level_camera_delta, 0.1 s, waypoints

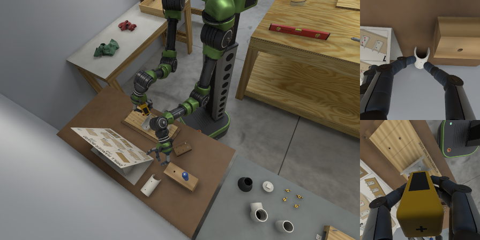R -322 874 610, 2 100 -1, 89 -1 46, 35, tips 0 -26 144, 12 26 146, -12 27 146. L -219 942 290, -35 82 -45, 79 0 -61, 52, tips 0 16 146, 12 -16 147, -12 -89 139. Base. Camera 1907, -10 86 51, 99 11 0

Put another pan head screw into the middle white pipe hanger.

R501509501501500501486t500532487i500471488m500472490 L500501500500500500501t500499500i500500500m500501500
